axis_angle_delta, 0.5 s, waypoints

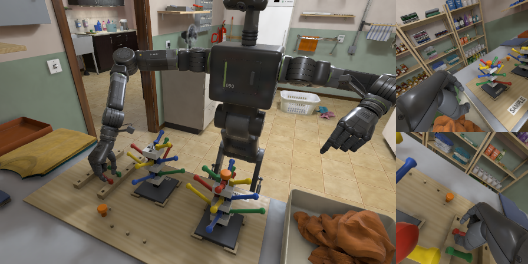R 517 -368 77, 0 12 -99, 100 -6 0, 16, tips 15 25 124, 15 69 126, 7 44 75, -10 40 66, -21 39 60. L 361 324 313, 15 -39 -91, -93 26 -26, 18, tips 15 -24 124, 16 -70 125, 6 -44 74, -10 -40 66, -22 -39 60. Base. Camera 959 189 644, -80 -34 -50, -40 92 2

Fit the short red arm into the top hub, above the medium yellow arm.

right position: 0.0 0.0 -0.5; rotation: -0.81 -0.28 -0.51 0.2; gripper: 1.6; thumb: 0.0 0.0 0.0; index: 0.0 0.0 0.0; middle: 0.0 0.0 0.0; little: 0.0 0.0 0.0
left position: 0.0 0.0 0.0; gripper: 1.8; thumb: 0.0 0.0 0.0; index: 0.0 0.0 0.0; middle: 0.0 0.0 0.0; ring: 0.0 0.0 0.0; little: 0.1 0.0 -0.1
base: 0.0 0.0 0.0
